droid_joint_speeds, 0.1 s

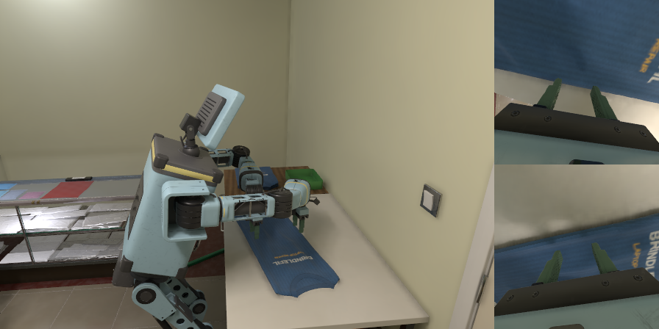R joints 106 0 -100 54 -89 79 55, 581 8 63, 0 0 -100, 0 -100 0, 56. L joints 109 16 -104 114 81 -77 100, 358 13 70, 0 -1 -100, 0 -100 1, 56. Torso joints 440. Base. Camera -32 -1194 875, 27 90 -34, 96 -29 -1

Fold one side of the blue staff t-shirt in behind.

[-0.03, -0.04, -0.01, -0.04, -0.01, -0.02, 0.00, 0.49, -0.07, -0.05, -0.04, -0.03, -0.08, 0.03, 0.04, 0.49, 0.000, 0.000, 0.000, 0.00]
